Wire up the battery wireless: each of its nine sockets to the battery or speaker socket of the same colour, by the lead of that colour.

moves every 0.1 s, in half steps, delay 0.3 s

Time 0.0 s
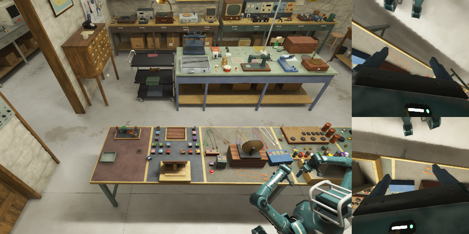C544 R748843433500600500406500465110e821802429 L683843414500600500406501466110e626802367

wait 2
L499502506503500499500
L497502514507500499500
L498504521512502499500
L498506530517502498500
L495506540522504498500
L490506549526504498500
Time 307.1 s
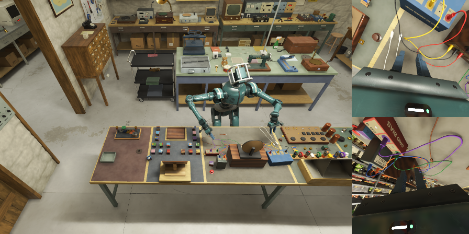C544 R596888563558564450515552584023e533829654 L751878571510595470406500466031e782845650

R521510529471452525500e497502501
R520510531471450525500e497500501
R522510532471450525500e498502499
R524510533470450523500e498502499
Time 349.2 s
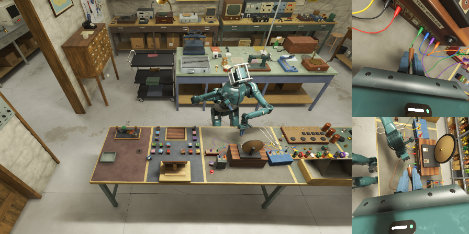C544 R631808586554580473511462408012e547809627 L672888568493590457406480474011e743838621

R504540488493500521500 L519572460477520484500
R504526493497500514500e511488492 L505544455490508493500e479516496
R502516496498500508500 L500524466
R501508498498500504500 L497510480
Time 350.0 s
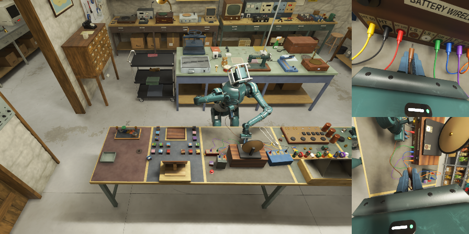C544 R634825581527590465522459412012e553806621 L683911553498574433400500503011e746847624

L500500500
hold
hold
hold
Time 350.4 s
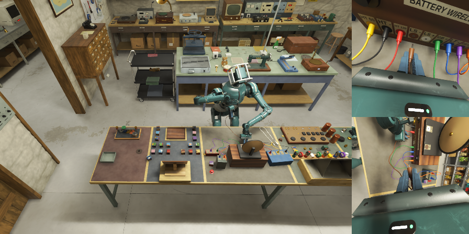C544 R634825581527590465522459411012e553806621 L682911553498574433400500502011e746847624

L500500491500502500500
L500502482
L502502479
L501502480
L500500482
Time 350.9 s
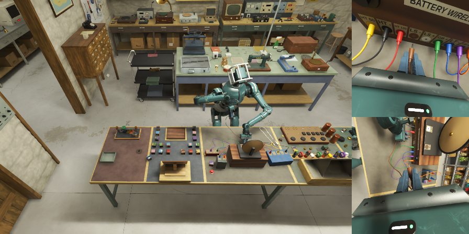C544 R634825581527590465522459411012e553806621 L683911552498574433400500503011e746847624

L499500484
L499500488
L500500491
L499498493
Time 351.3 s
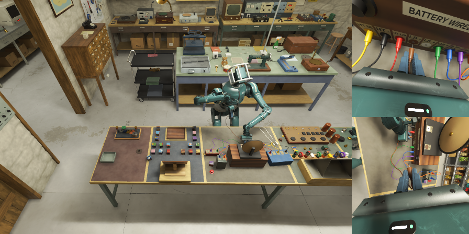C544 R634825581527590465522459411012e553806621 L683911548498574433400500503011e744848623

hold
hold
L501496498
hold
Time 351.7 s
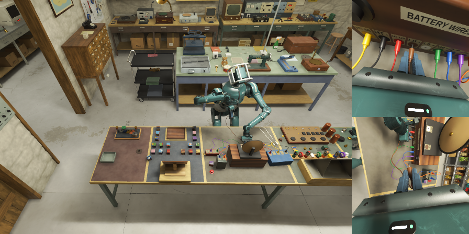C544 R634825581527590465522459411012e553806621 L683912546498575434400500503011e743848623

L500496491
R500500500499500502500 L500496482
L500496478
L500496473
L500496469
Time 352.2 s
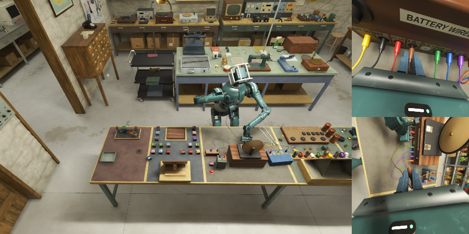C544 R634825581527590465522459411012e553806621 L682912545498575434400500503011e742848623

L501496464
hold
hold
L502494483
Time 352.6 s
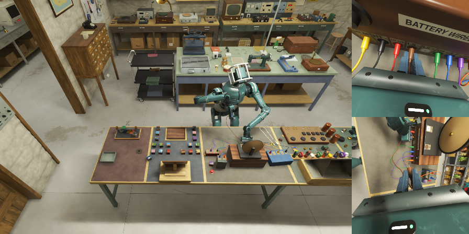C544 R634825581527590465522459412012e553805620 L682912543498576435400500503012e740848622

L502494492
L503494499
L502494505
hold
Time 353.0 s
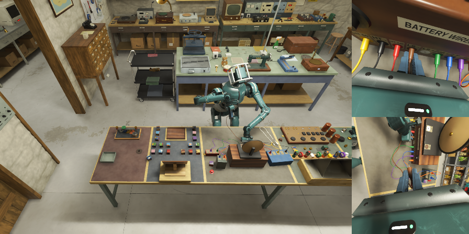C544 R634825581527590465522459412012e553805620 L682912543498576435400500503011e740848622

hold
L501498503500500500500
hold
L501498503
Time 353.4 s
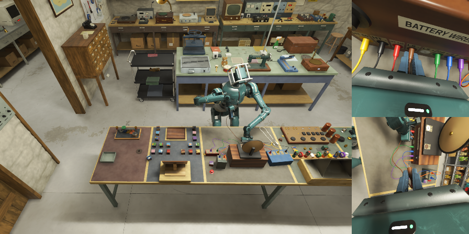C544 R634826580527590465522459412012e553805620 L682912543497575434400500504011e741848622

hold
L500500500500500500500
hold
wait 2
L500500500500500500511
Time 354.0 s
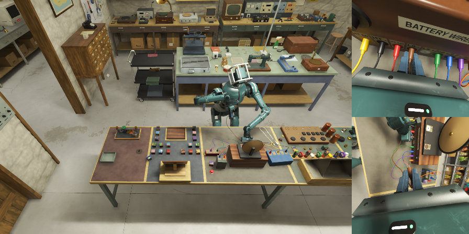C544 R634825580527590465522459412012e553805620 L682912543497575434400499504011e741848623

hold
L499500502
hold
hold
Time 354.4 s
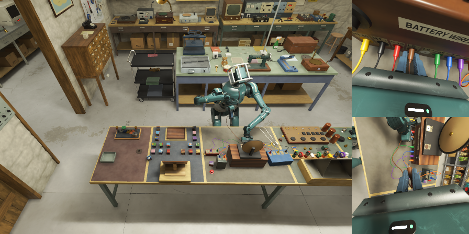C544 R634825580527590465522459412012e553805620 L683912543497575434400499504022e741848623

L502486513498500499500
L502464530
R502502496501498503500 L504438549
R507508490498494508500 L504416565
R518520473492488520500 L511406574502498501500e548448511
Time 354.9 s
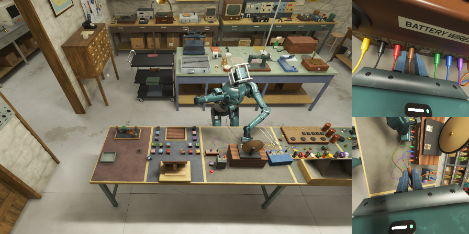C544 R634825580527590465522459412012e553805620 L683911544497575434400500504022e742848623

R529536452484478535500 L523404577505494503509e556440518
R539548437481472544500 L540410575508492506500
R546556425480468551500 L557416572512490508500
R551556419479466554500 L569416572513488509500
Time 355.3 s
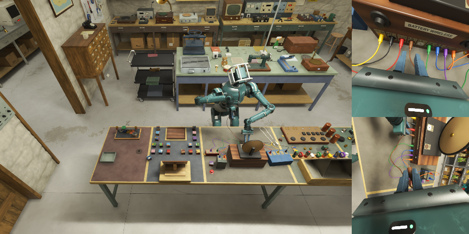C544 R635828578522591464529459414012e556804617 L684894557497575433400500504022e753839625

R552556417477466553500e597486451 L570418573515486510500
R552556417478466552500e598492459 L569418572515486510500
R552556417477464553500 L570416573514488507500
R553552419477464553500 L570420570514488507500
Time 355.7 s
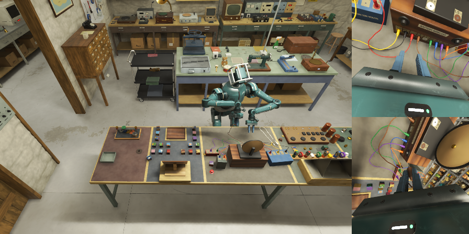C544 R645839562497589454563465430012e574801605 L695874574497579439400494496031e767828633

R552548421477464553500 L570420570514486507500
R537550433481474540500 L560430563512488506500
R514556451489486521500 L547444549511490506500
R499548468496492507500 L531462532509492505500
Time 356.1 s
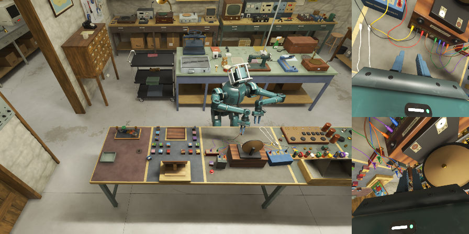C544 R657851544478575437588487454012e596801597 L711856589498584446402488486031e781820647

R496528482 L516480517
R497514492500500500500 L507490508502498501500e505492512
R499506497 L505494503e503492508
R498502499
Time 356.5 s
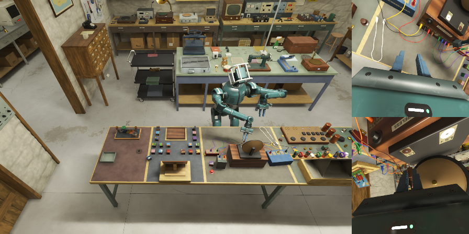C544 R661863532473564428594502467012e607807594 L721844600498588452404485477031e788815658

hold
hold
R500502500
R499510502
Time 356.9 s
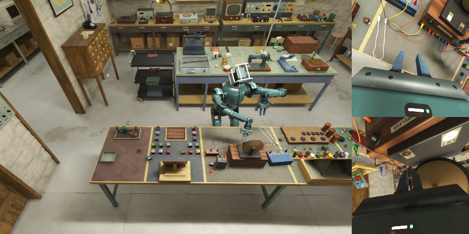C544 R661865531473564428594502467012e607808593 L723843601498588453404485477031e789814660

R498518504501500498500
R498522504
R499522502499500497500
R499520502
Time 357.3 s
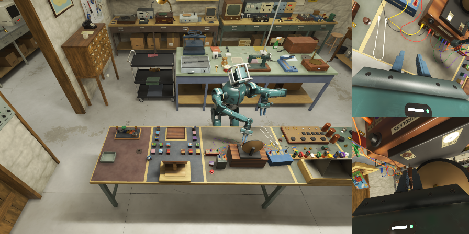C544 R661866531473564428594502467012e607808593 L723843601498588453404485476031e789814660

R499516502500500500500
R500512500
R500510500
R500508500
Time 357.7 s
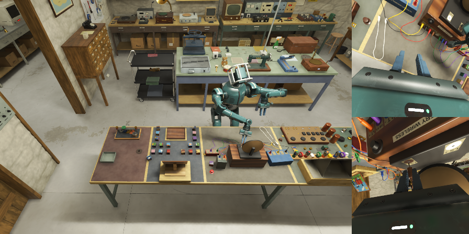C544 R660871532474564428594501467012e607810593 L723843601498588453404485477031e789814660

hold
hold
R499512502
R499520502
R499526502
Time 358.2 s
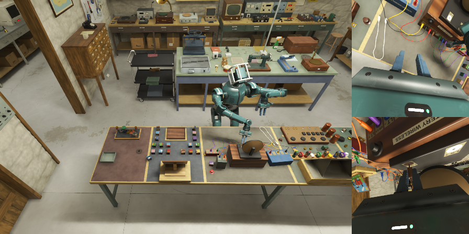C544 R661872532474564427594501467012e607811592 L723843601498588453404485477031e789814660

R499526502
R500534500
R500538500
R498536499
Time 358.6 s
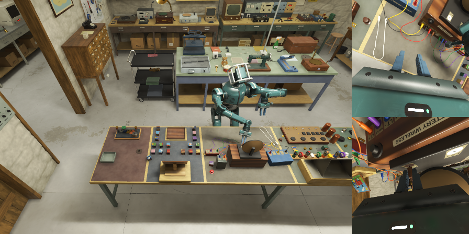C544 R661873532474563427594500467012e608812592 L723843602498588453404485477031e788814660

hold
R497520501
R497510501
R499504502
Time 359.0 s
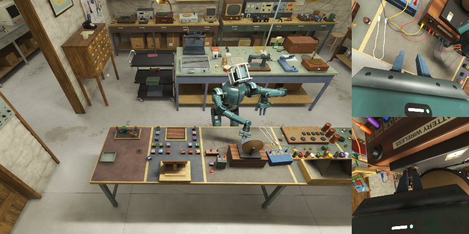C544 R661874532474562426594500467012e608813592 L723843602498588453404485477031e789814660

R499498502
R499496502
hold
hold
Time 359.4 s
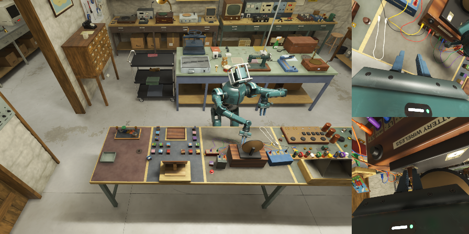C544 R661874532474564427594501467012e608813592 L723843601498588453404485476031e789814660

R500500500500500500500 L499500502
hold
hold
hold
R499500502500500500511
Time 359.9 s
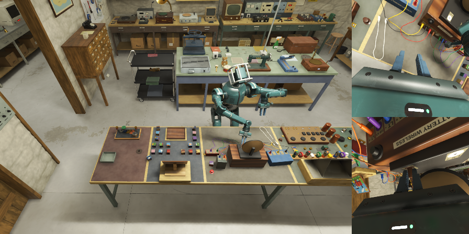C544 R661874532474564428595501467012e607813592 L723843601498588453404485476031e788814660

hold
hold
hold
R502492505 L504504497
R508476520 L514516494498500499500
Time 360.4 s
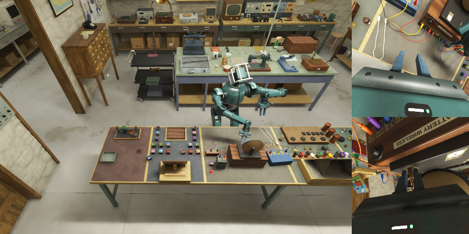C544 R661874532475564428595501467021e607813592 L723843601498588453404485477031e788814660

R514458539 L528532490497498496500
R521438560 L542548484495498493500
R526428572501504498500 L554562478493498492500
R527434575501510489500 L562572476492498494500
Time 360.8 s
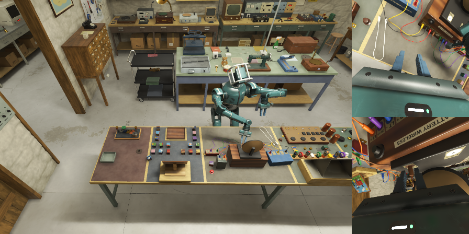C544 R661872534475564428595501467023e607811592 L724844601498588453404485477031e789815661

R524450567500518478509 L566576473492498494500
R514480548501530464500 L567576472493498492500
R508502533501538455500 L567576472493498492500
R506512528500540453500 L567576472494498495500
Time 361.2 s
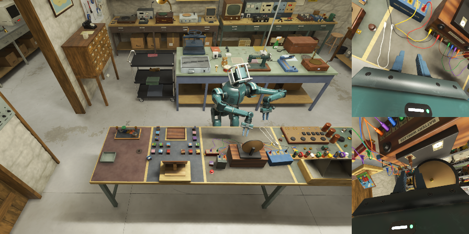C544 R666858548475565428593497465023e608803595 L735857596503586449404489476031e793823668

R508512529500540453500 L566574473494498495500
R509510527500540453500 L566576473493498492500e505518521
R509510527500538453500 L566576473493498492500
R509510527500538453500 L564574472493498492500
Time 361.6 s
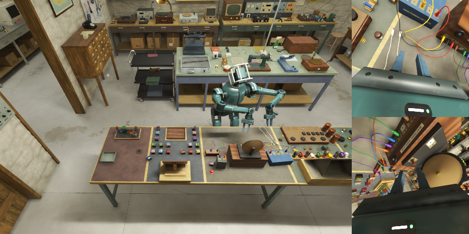C544 R669856557478572434576470442032e607804595 L750874590508583445404493475031e796831675

R509508527500538453500 L561574473493498492500
R509508527500538453500 L554572474492498494500
R506508523502536458500 L540566476494498495500
R507506517500528469500 L519552481
